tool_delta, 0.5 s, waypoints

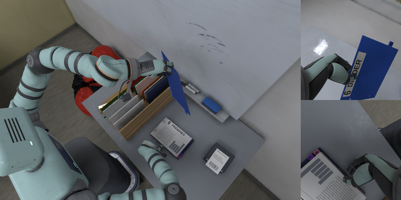R -18 1082 231, 55 61 57, -42 80 -44, 15, tips 13 26 104, 18 54 105, 4 53 105. L 20 500 352, 49 80 33, -84 54 -6, 0, tips 13 -34 104, 17 -44 104, 4 -43 105. Base. Camera 1872, -7 89 45, 100 8 0

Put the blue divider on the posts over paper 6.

R505489459533500500508t500496501i500502500m500504501 L500500500t499486494i500507497m500505498 B500500500
